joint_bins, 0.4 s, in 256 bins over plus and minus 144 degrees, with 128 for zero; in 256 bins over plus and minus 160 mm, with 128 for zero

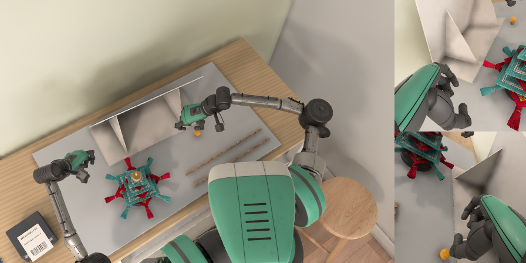R joints 105 58 -87 111 96 -58 -6, 512 -110 917, 0 -1 -100, 51 86 -1, 17, tips 16 24 106, 17 68 106, 6 43 73, -10 41 65, -21 39 59. L joints 62 48 -22 83 89 -92 -20, 562 278 918, -22 -21 -95, -70 71 1, 22, tips 16 -21 107, 17 -73 108, 7 -44 74, -10 -40 66, -22 -40 59. Torso joints 168. Base. Camera -45 374 2261, 35 -33 -88, -57 -82 8

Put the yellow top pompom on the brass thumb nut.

123 132 128 126 130 130 119 59 128 126 129 127 132 129 127 128 129 128 127 128 129 128 129 128 129 128 129 127 129 128 58 128 128 128 128 128 128 128 128 128 128 128 128 128 128 128 128 128 128 128
